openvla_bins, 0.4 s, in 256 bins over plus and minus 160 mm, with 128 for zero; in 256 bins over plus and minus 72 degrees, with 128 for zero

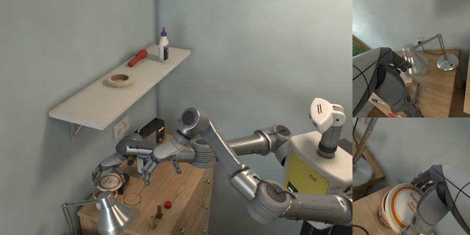R -306 296 1603, -4 87 50, -100 1 -9, 104, tips 8 -13 132, 25 113 134, 7 116 134, -11 112 131. L -50 199 1239, -2 87 50, 92 -17 34, 104, tips 9 10 133, 25 -112 135, 7 -113 135, -11 -113 131. Camera 1211, 2 -87 -50

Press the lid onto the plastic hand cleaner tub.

115 131 124 128 128 128 237 128 128 128 128 128 128 128 128 128 129 127 128 128 128 128 128 128 128 255 128 128 128 128 128 128 128 128 128 128 128 128
